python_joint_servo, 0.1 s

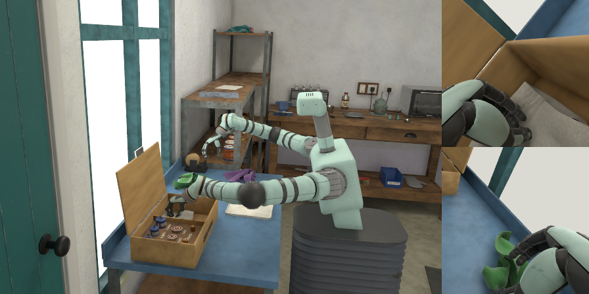R joints 80 71 -40 89 114 -83 44, 635 -240 162, -9 24 -97, 94 34 0, 44, tips 12 11 105, 18 67 105, 3 67 106. L joints 95 60 -83 87 66 -51 72, 708 182 24, 17 -3 -99, -97 17 -17, 8, tips 12 -29 104, 18 -50 105, 3 -50 105. Torso joints 129. Base. Camera 291 1589 758, 16 -95 -28, -98 -17 3
right.servo_j([1.405, 1.232, -0.690, 1.548, 1.986, -1.446, 0.766])
right.gripper.move(0.044)
right.move_thumb(0.012, 0.011, 0.105)
right.move_index(0.018, 0.067, 0.105)
right.move_middle(0.003, 0.067, 0.106)
left.servo_j([1.652, 1.041, -1.443, 1.513, 1.159, -0.897, 1.262])
left.gripper.move(0.008)
left.move_thumb(0.012, -0.029, 0.104)
left.move_index(0.018, -0.050, 0.105)
left.move_middle(0.003, -0.050, 0.105)
torso.move(0.129)
base.move(0.000, 0.000, 0.000)

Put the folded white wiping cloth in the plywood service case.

left.servo_j([1.666, 1.051, -1.439, 1.525, 1.178, -0.911, 1.259])
left.gripper.move(0.007)
left.move_thumb(0.012, -0.030, 0.104)
left.move_index(0.018, -0.050, 0.106)
left.move_middle(0.003, -0.050, 0.106)
